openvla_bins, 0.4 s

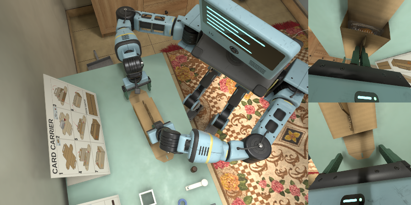R -80 -50 1084, 5 52 85, -91 37 -17, 110. L 6 111 986, -25 -13 96, -91 38 -18, 5. Base. Camera 1016, 0 -41 -91

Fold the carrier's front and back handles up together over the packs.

128 128 128 128 128 128 255 128 128 126 129 126 129 17 128 128 128
